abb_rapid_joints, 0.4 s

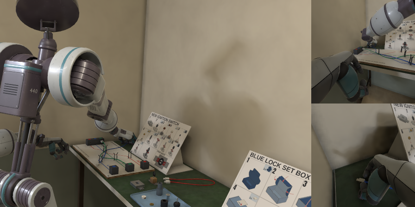R joints 75 -18 -90 12 16 -64 148, 945 73 802, 58 8 -81, 23 -97 8, 8, tips 24 39 133, 26 79 135, 9 54 93. L joints -15 29 4 122 44 -34 16, 466 252 810, 27 -50 -82, -96 -10 -26, 10, tips 24 -37 134, 26 -79 135, 8 -54 93. Torso joints 540. Base. Camera -974 -981 1481, 90 41 -17, 42 -91 6
T_ROB_R: MoveAbsJ [75.5,-18.4,-90.0,11.6,16.1,-63.5,147.8], vmax, fine, tool0;
T_ROB_R: g_MoveTo 7.8;
T_ROB_R: Set_thumb [24.1,38.6,133.1];
T_ROB_R: Set_index [26.3,79.2,134.9];
T_ROB_R: Set_middle [8.9,54.4,92.8];
T_ROB_L: MoveAbsJ [-15.1,28.7,4.0,122.5,44.2,-34.1,15.6], vmax, fine, tool0;
T_ROB_L: g_MoveTo 9.5;
T_ROB_L: Set_thumb [24.2,-37.0,133.5];
T_ROB_L: Set_index [26.4,-79.4,135.4];
T_ROB_L: Set_middle [8.3,-54.4,92.8];
Set_torso [540.1];
Set_base [0.0,0.0,0.0];

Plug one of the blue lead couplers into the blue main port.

T_ROB_R: MoveAbsJ [75.3,-19.7,-90.2,8.9,15.9,-62.5,147.8], vmax, fine, tool0;
T_ROB_R: g_MoveTo 5.3;
T_ROB_R: Set_thumb [24.1,41.4,133.3];
T_ROB_R: Set_index [26.3,75.2,134.9];
T_ROB_R: Set_middle [8.9,54.4,92.9];
T_ROB_L: MoveAbsJ [-15.0,28.8,4.0,122.4,44.3,-34.1,15.6], vmax, fine, tool0;
T_ROB_L: Set_thumb [24.3,-37.5,132.9];
T_ROB_L: Set_index [26.3,-79.6,135.4];
T_ROB_L: Set_middle [8.3,-54.4,92.9];
